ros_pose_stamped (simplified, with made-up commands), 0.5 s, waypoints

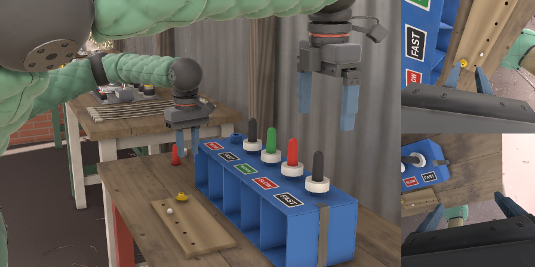R 721 -440 399, 0 0 -100, 0 -100 0, 110. L 653 63 185, 0 0 -100, -99 -15 0, 32. Base. Camera 237 -1101 611, 35 89 -29, 93 -37 -2
right_pose: {position: {x: 0.7209, y: -0.4395, z: 0.3989}, orientation: {x: -1.000, y: 0.000, z: 0.001, w: 0.001}}
right_gripper: {position: 0.1100}
left_pose: {position: {x: 0.6535, y: 0.0627, z: 0.1855}, orientation: {x: -0.758, y: 0.652, z: 0.000, w: 0.001}}
left_gripper: {position: 0.0321}
base: {forward: 0.0000, left: 0.0000, turn_left: 0.000}

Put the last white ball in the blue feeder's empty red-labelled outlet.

right_pose: {position: {x: 0.7212, y: -0.4393, z: 0.3988}, orientation: {x: -1.000, y: 0.000, z: 0.001, w: 0.001}}
left_pose: {position: {x: 0.5969, y: 0.0630, z: 0.0664}, orientation: {x: -0.914, y: 0.406, z: -0.001, w: 0.000}}
base: {forward: 0.0001, left: 0.0000, turn_left: 0.000}
